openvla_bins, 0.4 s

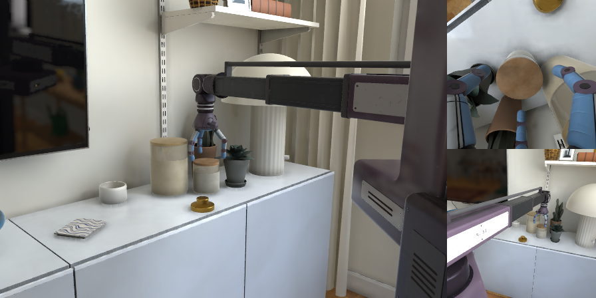R -66 17 1415, -1 98 21, -98 -5 17, 115, tips 0 -66 146, 57 33 147, -57 33 147. Camera 441, 1 -98 -20

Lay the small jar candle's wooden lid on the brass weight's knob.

127 140 130 128 128 128 208 128 128 128 128 128 128 128 128 128
